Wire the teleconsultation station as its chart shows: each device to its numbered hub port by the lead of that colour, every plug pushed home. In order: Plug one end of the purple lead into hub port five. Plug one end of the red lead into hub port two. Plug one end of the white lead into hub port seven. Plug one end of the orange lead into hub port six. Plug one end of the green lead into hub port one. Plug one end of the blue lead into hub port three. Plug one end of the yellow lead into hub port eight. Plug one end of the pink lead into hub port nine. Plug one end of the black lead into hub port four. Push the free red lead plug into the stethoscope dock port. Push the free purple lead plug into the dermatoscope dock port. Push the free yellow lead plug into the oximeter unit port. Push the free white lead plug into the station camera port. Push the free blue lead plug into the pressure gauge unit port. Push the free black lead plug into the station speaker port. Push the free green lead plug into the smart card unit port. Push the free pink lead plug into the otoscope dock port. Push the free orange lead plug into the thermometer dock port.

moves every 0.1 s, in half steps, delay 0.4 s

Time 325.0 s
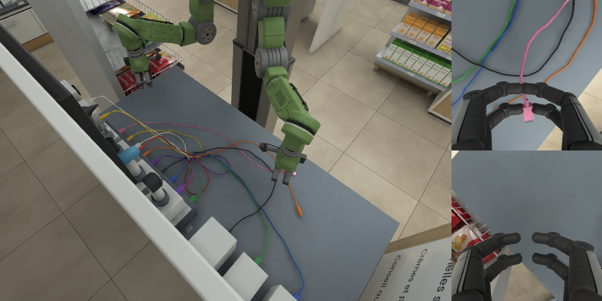C558 R419687450500600500520500402015t519484630i518516630m482516631r482484631e480649489 L550683339501600500538500593000t519498627i518489627m482489628r482515630e542632415

L412436471498538501500i500523484m500528480r500470478
L408444480500538500500
L402458495501538502500t500485488
L401474514500538503500
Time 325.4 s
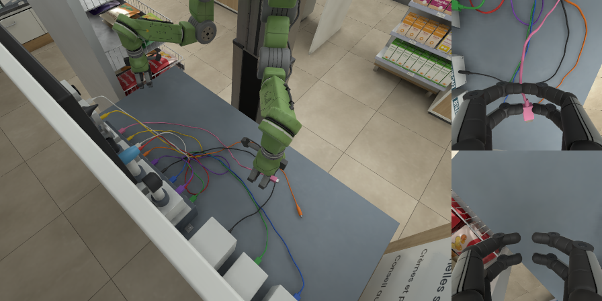C558 R419687450500600500520500402015t519484630i518516630m482516631r482484631e480649489 L532670330500600500562500578000t519498628i518488627m482489629r482515630e541625404

L400486536500538503500
L401494550500540503500t500485487
L405498560500540503500
L408498565500538503500
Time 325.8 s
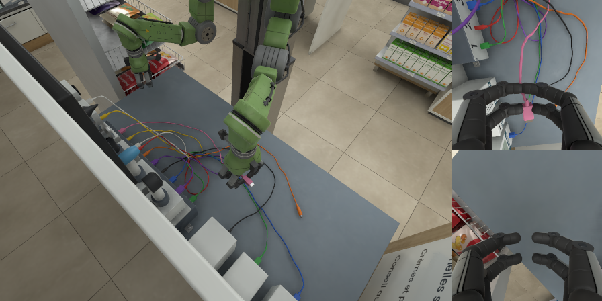C558 R419687450500600500520500402015t519484630i518516630m482516631r482484631e480649489 L512659325500600500582500558000t519498628i518488628m482489629r482515630e536618395

Re499502498 L412498567501538502500e480494514
L412498567501538502500e476494509
L412500567500538500500e472498507
L412500569501538502500e468498505
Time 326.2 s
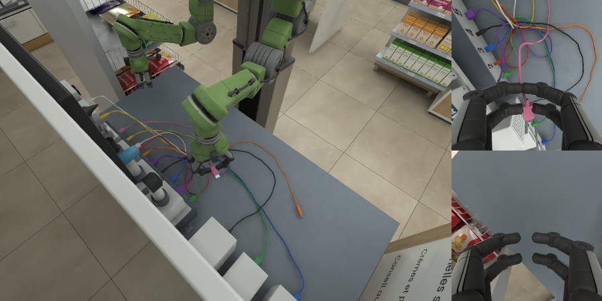C558 R419687450500600500520500402015t519484630i518516630m482516631r482484631e480649489 L491657334500600500595500532000t519498628i518488628m482489629r482515630e531617396

L413498571501538502500e465498505
L413496571500538503500e461496506
L413498571500538503500e457496504
L413498571501538502500e453492505
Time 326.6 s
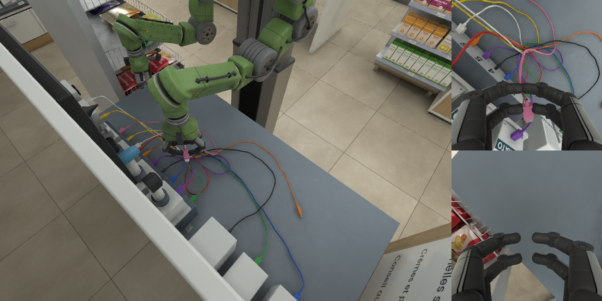C558 R419687450500600500520500402015t519484630i518516630m482516631r482484631e480650489 L471657348500600500600500504000t519498628i518488628m482489629r482515630e526616398

L415498570501538502500
L417498566503538503500
L423502558503540503500
L437510536500538503500
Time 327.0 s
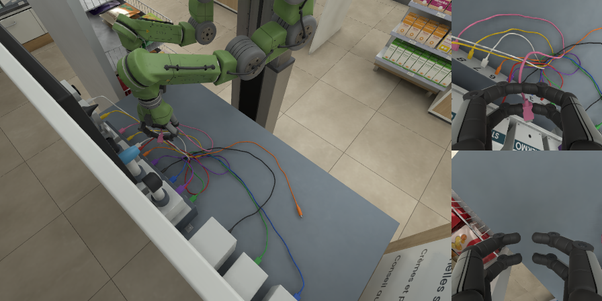C558 R419687450500600500520500402015t519484630i518516630m482516631r482484631e480650489 L452657362500600500597500476000t519498628i518488628m482489629r482515630e517615399

L455522506500538503500
L472528482500536503500
L483526476500530503500
L492518481500520503500
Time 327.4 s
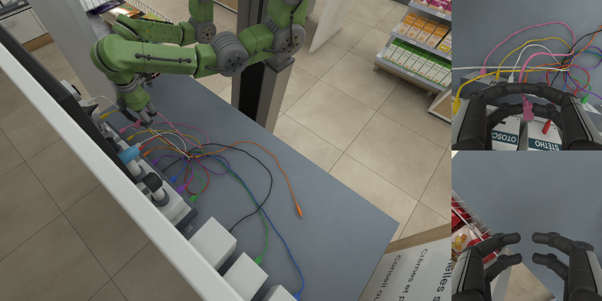C558 R418687450500600500520500402015t519484630i518516630m482516631r482484631e480650489 L434657376500600501586500450000t519498628i518488628m482489629r482515630e505613400

L498508488501510502500
hold
hold
L503500500498500501500
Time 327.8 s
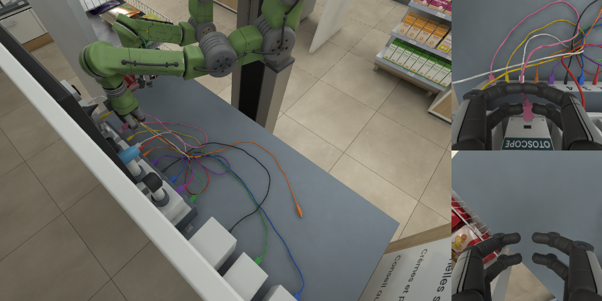C558 R418687450500600500520500402015t519484630i518516630m482516631r482484631e480650489 L426663375500600500571500429000t519498628i518488628m482489629r482515630e499613399

hold
L501498502
hold
hold
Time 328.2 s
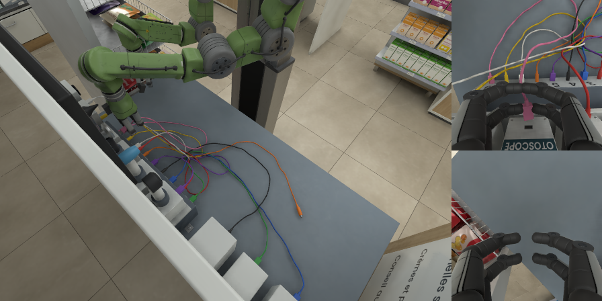C558 R419687450500600500520500402015t519484630i518516630m482516631r482484631e480650489 L426664374500600501568501426000t519498628i518488628m482489629r482515630e498613398

hold
hold
L504498499
hold
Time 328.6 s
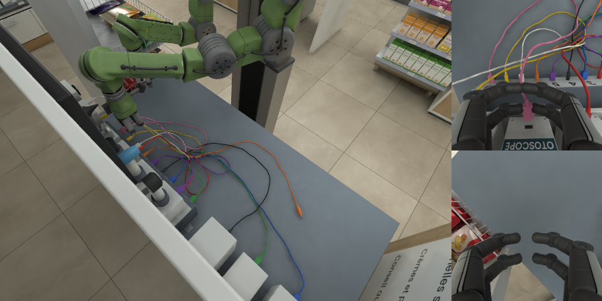C558 R418687450500600500520500402015t519484630i518516630m482516631r482484631e480650489 L426664374499600501567501426000t519498628i518488628m482489629r482515630e498613398

hold
hold
hold
hold
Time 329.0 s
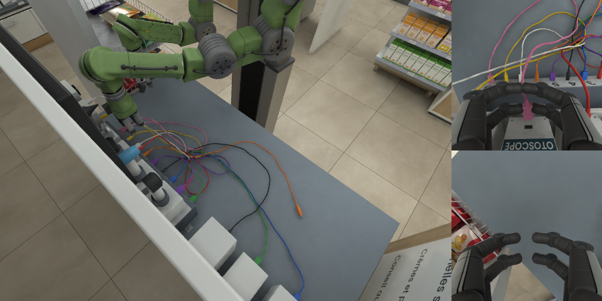C558 R418687450500600500520500402015t519484630i518516630m482516631r482484631e480650489 L426664374499600501568501426000t519498628i518488628m482489629r482515630e498613398

hold
hold
L503498500495504494500
L502496499491508489500
L500496500491510489500
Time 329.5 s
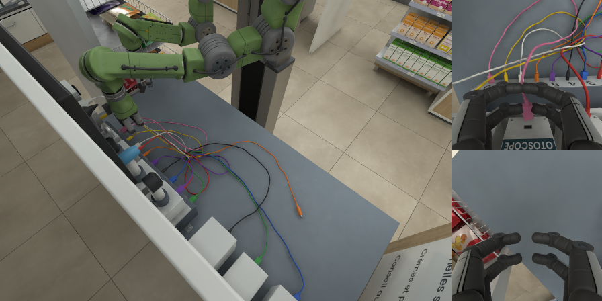C558 R419687450500600500520500402015t519484630i518516630m482516631r482484631e480650489 L426664373499600501568501426000t519498628i518488628m482489629r482515630e499613398

L500496500491508492500
L497498497493504495500
L494498492
L494498489
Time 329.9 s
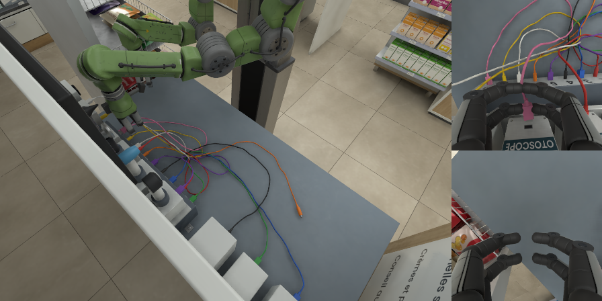C558 R419687450500600500520500402015t519484630i518516630m482516631r482484631e480650489 L426664373503600497565496424000t519498628i518488628m482489629r482515630e497612398

L495498491
L495498494
L496498495
hold
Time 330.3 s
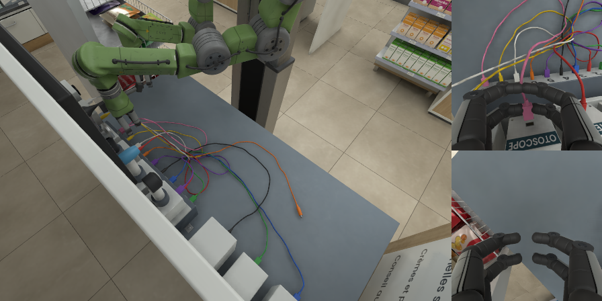C558 R418687450500600500520500402015t519484630i518516630m482516631r482484631e480650489 L425664372507599493562490422000t519498628i518488628m482488629r482515630e494610399

L500498497
hold
hold
L496496495
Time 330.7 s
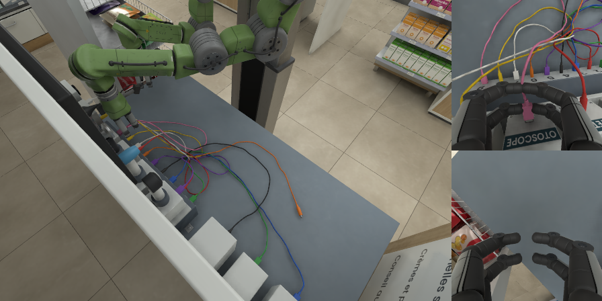C558 R419687450500600500520500402015t519484630i518516630m482516631r482484631e480650489 L424664371508599493562490422000t519498628i518488628m482488629r482515630e492609398

L494496492
L494496489
L491496486
L491496486
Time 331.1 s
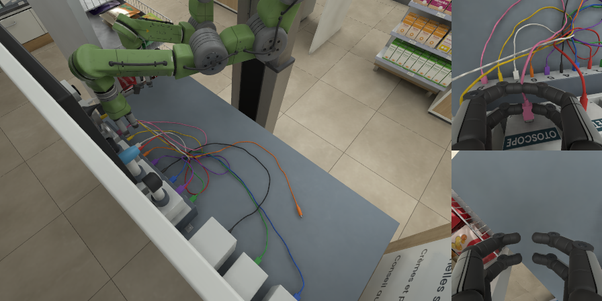C558 R419687450500600500520500402015t519484630i518516630m482516631r482484631e480650489 L424664371507599493562490422000t519498628i518488628m482488629r482515630e492610398

L490496488
L490496488
hold
hold
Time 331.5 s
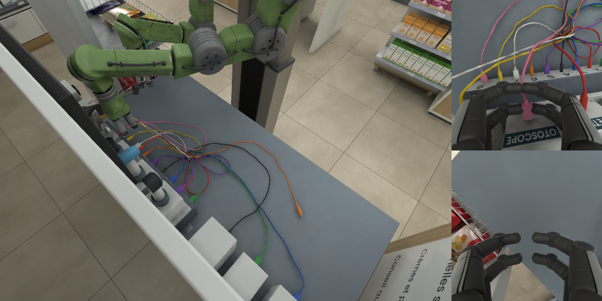C558 R419687450500600500520500402015t519484630i518516630m482516631r482484631e480650489 L423664370508599493562490422000t519498628i518488628m482488629r482515630e491609397

hold
L502496499
L505496503
L507498505
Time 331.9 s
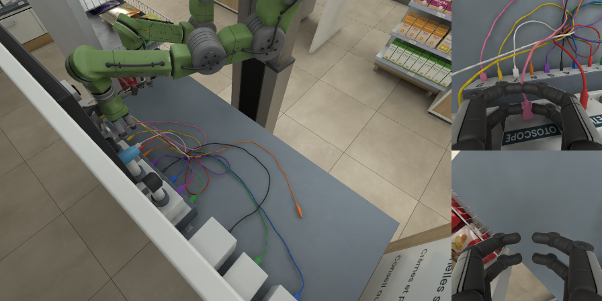C558 R419687450500600500520500402015t519484630i518516630m482516631r482484631e480650489 L422664369507599493562490422000t519498628i518488628m482488629r482514630e490609397

hold
L505496503
hold
hold
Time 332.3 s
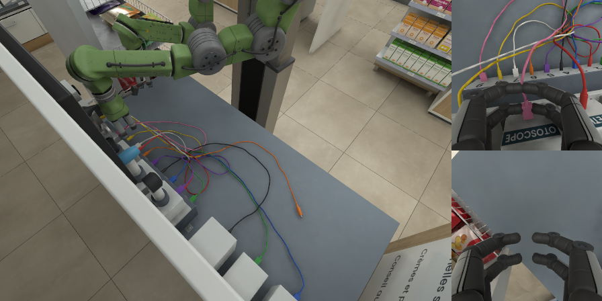C558 R418687450500600500520500402015t519484630i518516630m482516631r482484631e480650489 L422664369507599493562490422000t519498628i518488628m482488629r482514630e491609397

hold
L504498502t500488490i500521487m500526483r500474482
L503498500t500501497i500510495m500513493r500485492
Lt500516503i500497501m500498500r500499499
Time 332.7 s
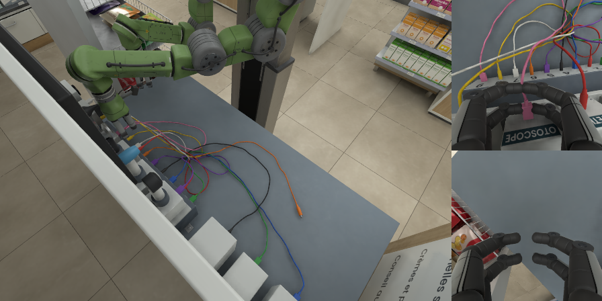C558 R418687450500600500520500402015t519484630i518516630m482516631r482484631e480650489 L422664369507599493562490422000t519498628i518488628m482488629r482514630e492609397

Lt500519502i500492503m500494501r500504500
Lt500518502i500489503m500493501r500504500
Lt500508500i500491502m500494501r500504500
Lt500501500i500496501m500498500r500502500
Li500500501r500501500
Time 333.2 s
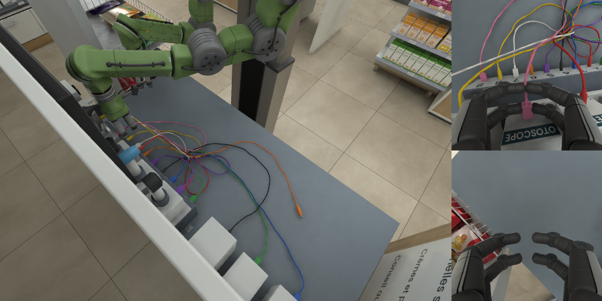C558 R419687450500600500520500402015t519484630i518516630m482516631r482484631e481650489 L423663369507599493562490422003t519508630i518489628m482486630r482516631e491609397

Li500502500m500501500r500499500
L503498500
L503490500
L505480503
L508468506
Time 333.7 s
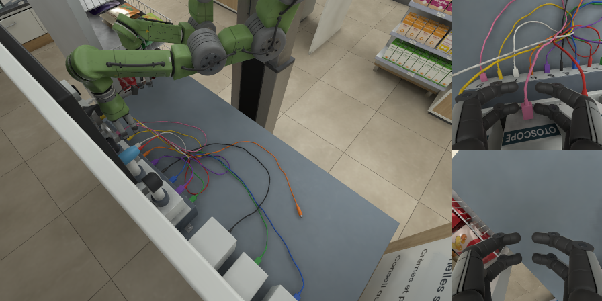C558 R419687450500600500520500402015t519484630i518516630m482516631r482484631e480650489 L423664369507599493562490422023t519519631i518480631m482480630r482519631e491609397

L512456511t500501500i500499500m500499500r500501500
L539462504500494500500e528484506
Re500498500 L576484495502488499500e559500506
L597500480503482500500e575514503
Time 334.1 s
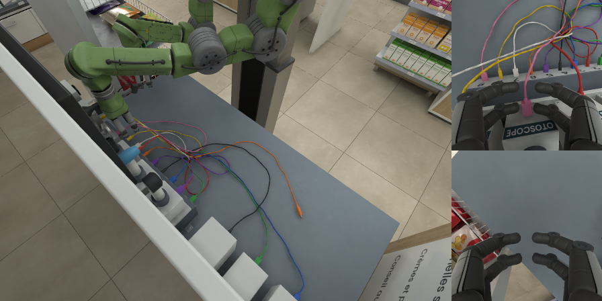C558 R418687450500600500520500402015t519484630i518516630m482516631r482484631e480650489 L423661370507599493562490422021t519519631i518481631m482481631r482518630e492608397

L601504466503480500500
L598502453502478499500
L594504441502478499500
L590504436500478500500e551518492
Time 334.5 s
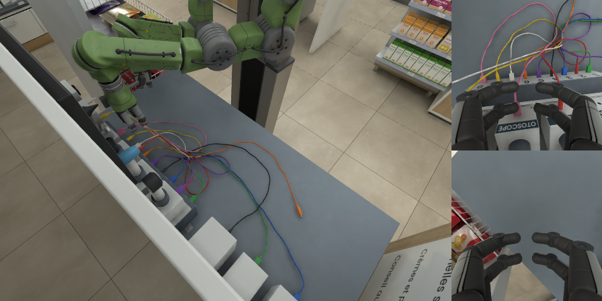C558 R418687450500600500520500402015t519484630i518516630m482516631r482484631e480649489 L433655370507600494567491426023t519520631i518481631m482480631r482519631e499606399

L590504436500478500500e545522492
L591502438502480499500e541518493
L593502437502480499500
L592502435500478500500
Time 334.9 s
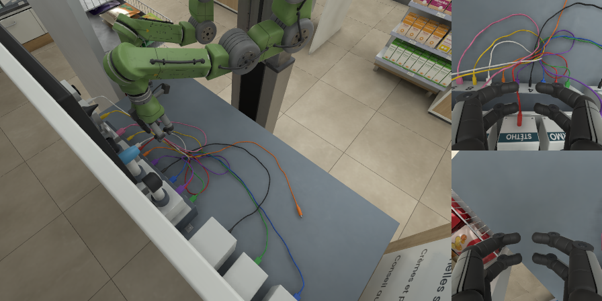C558 R419687450500600500520500402015t519484630i518516630m482516631r482484631e480649489 L453656360506600496577493437023t519520631i518481631m482480631r482519631e514610398

L590502436500478500500e528512490
L591502438500480500500
L591502438500480500500
L594504444500478500500
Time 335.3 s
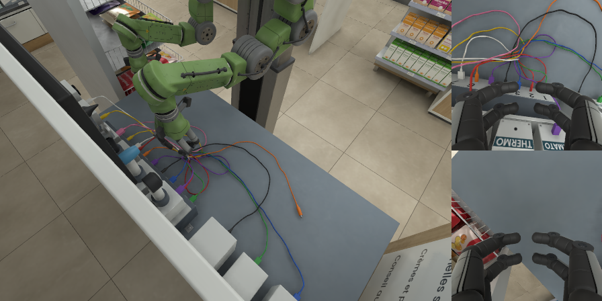C558 R419687450500600500520500402015t519484630i518516630m482516631r482484631e480650489 L472656346506600498586494449023t519520631i518481631m482480631r482519631e523614397

L596506450500478500500
L597516464500480500500
L599532479498480501500
L598546487497480500500e529522520
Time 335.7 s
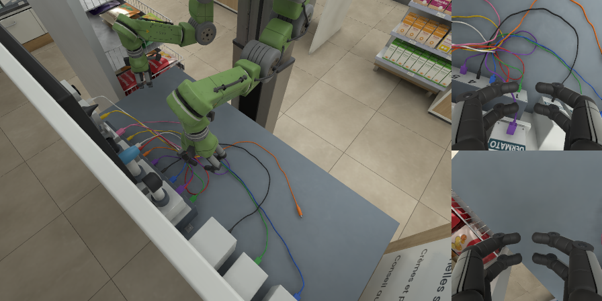C558 R419687450500600500520500402015t519484630i518516630m482516631r482484631e480650489 L491657333504600499593496463023t519520631i518481631m482480631r482519631e529616395

L595552489500478500500
L595554489500478500500
L594552488498480501500
L592554489498480501500
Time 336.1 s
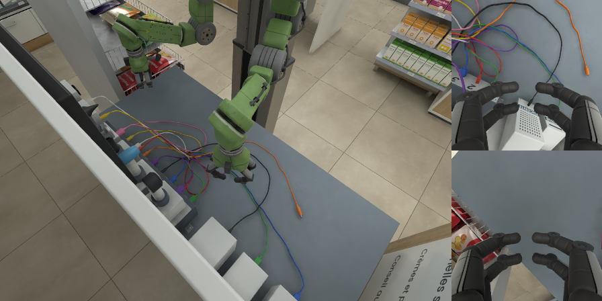C558 R419687450500600500520500402015t519484630i518516630m482516631r482484631e480650489 L511662326503600500597497477023t519520631i518481631m482480631r482519631e535618395

L592554489500480500500
L594552488499480498500
L594552488497478500500
L592552489498478501500
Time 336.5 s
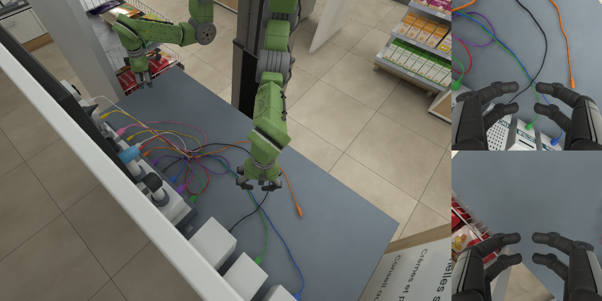C558 R419687450500600500520500402015t519484630i518516630m482516631r482484631e480650489 L531673324501600501600499493023t519520631i518481631m482480631r482519631e540624398

L592552489498480501500
L580546491497484500500
L563536492499486498500
L537520495499490498500
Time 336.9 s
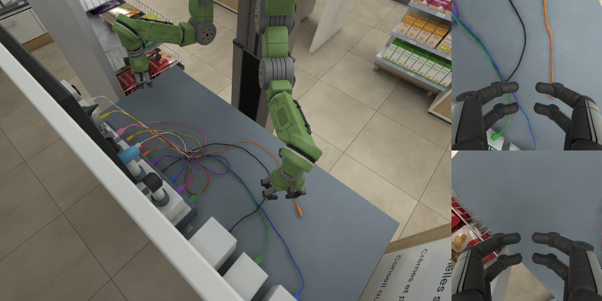C558 R419687450500600500520500402015t519484630i518516630m482516631r482484631e480650489 L550685321500600501600500508023t519520631i518481631m482480631r482519631e543629398

L514506499
hold
hold
hold
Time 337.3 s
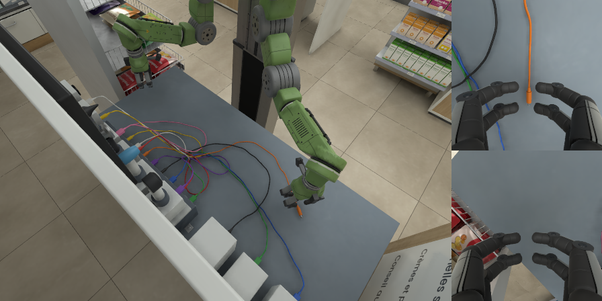C558 R419687450500600500520500402015t519484630i518516630m482516631r482484631e480650489 L566694319499600501598501520023t519520631i518481631m482480631r482519631e547632394

hold
L500514500
L499528498
L499540498
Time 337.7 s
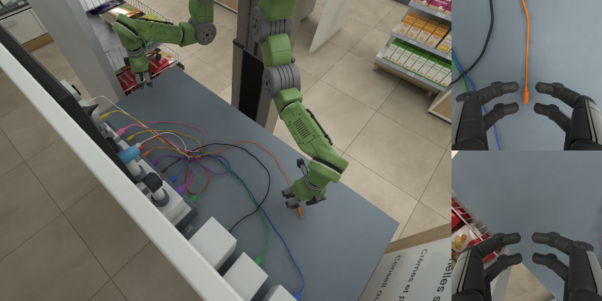C558 R419687450500600500520500402015t519484630i518516630m482516631r482484631e480650489 L566695319500600500598500521023t519520631i518481631m482480631r482519631e547632393

L499542498t500497500i500503500m500503500r500497500
L500538500t500494500i500505500m500505500r500495500
L500528503i500505500m500505500r500495500
L501514504i500505500m500505500r500495500
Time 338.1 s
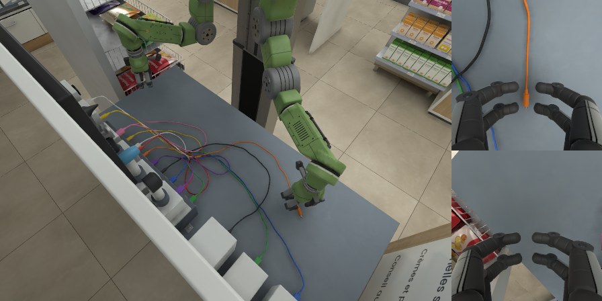C558 R419687450500600500520500402015t519484630i518516630m482516631r482484631e480650489 L566699318500600500598500521023t519520631i518481631m482480631r482519631e547633393

L501504504t500497500i500505500m500505500r500495500
Li500505500m500505500r500495500
Lt500497500i500505500m500501500r500499500
L500504503t500496500i500505500r500501500
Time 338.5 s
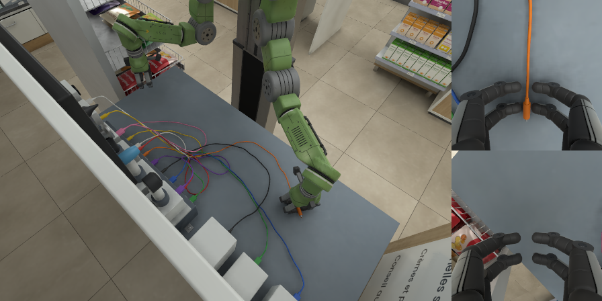C558 R419687450500600500520500402015t519484630i518516630m482516631r482484631e480650489 L566706318500600500598500521013t519514631i518485631m482485631r482515630e547635392

Lt500496500i500505500
Lt500496500i500505500
Lt500496500i500505500m500499500
Lt500496500i500505500
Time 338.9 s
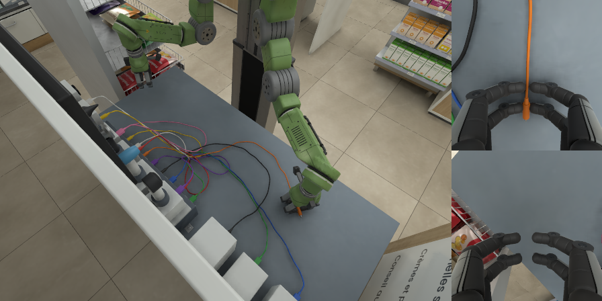C558 R419687450500600500520500402015t519484630i518516630m482516631r482484631e480650489 L566706318500600500598500521004t519511631i518491631m482487631r482512631e547635392

Lt500497497i500506496m500506497r500494497
Lt500490492i500517488m500518490r500483490
Lt500483486i500526478m500526481r500474481
Lt500481485i500528476m500527479r500473479
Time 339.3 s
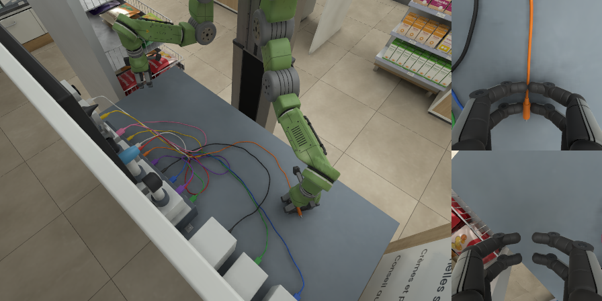C558 R419687450500600500520500402015t519484630i518516630m482516631r482484631e480650489 L566706318500600500598500521000t519508631i518493631m482487631r482513631e547635392

hold
Lr500474480
L500494503
L500484503
